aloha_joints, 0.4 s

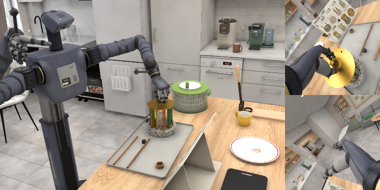R joints 86 64 -28 119 39 -95 124, 517 -381 647, 95 29 -13, 30 -95 5, 96, tips 15 -12 123, 21 106 124, 4 106 125, -13 107 122, -28 104 102. L joints 108 71 -115 116 71 -44 32, 531 281 192, 6 -2 -100, -93 36 -6, 34, tips 15 -22 125, 24 -71 125, 6 -72 125, -10 -41 63, -21 -39 57. Torso joints 792. Camera 1409 -892 866, -60 70 -40, 77 63 -6
[1.881, 1.239, -2.007, 2.017, 1.238, -0.765, 0.563, 0.35, 0.015, -0.022, 0.125, 0.024, -0.071, 0.125, 0.006, -0.072, 0.125, -0.010, -0.041, 0.063, -0.021, -0.039, 0.057, 1.504, 1.115, -0.486, 2.081, 0.673, -1.650, 2.164, 1.00, 0.015, -0.012, 0.123, 0.021, 0.106, 0.124, 0.004, 0.106, 0.125, -0.013, 0.107, 0.122, -0.028, 0.104, 0.102, 0.792]

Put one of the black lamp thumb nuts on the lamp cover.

[1.914, 1.301, -1.971, 1.946, 1.422, -0.797, 0.310, 0.35, 0.015, -0.022, 0.125, 0.023, -0.071, 0.125, 0.007, -0.071, 0.125, -0.010, -0.040, 0.065, -0.021, -0.039, 0.059, 1.507, 1.111, -0.489, 2.082, 0.671, -1.654, 2.164, 1.00, 0.015, -0.012, 0.123, 0.021, 0.106, 0.124, 0.004, 0.106, 0.125, -0.013, 0.107, 0.122, -0.028, 0.104, 0.102, 0.792]
